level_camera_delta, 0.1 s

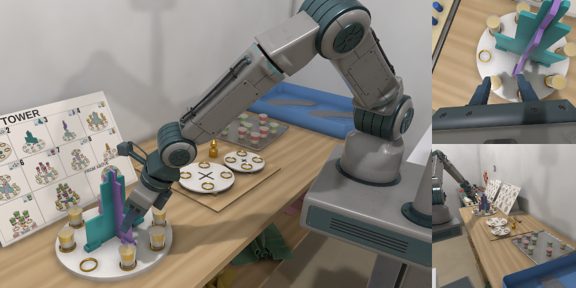R -157 508 667, -44 89 12, 25 0 97, 48. Camera 630, 3 43 90, 100 -6 0

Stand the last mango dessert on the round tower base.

R517488556500507500506
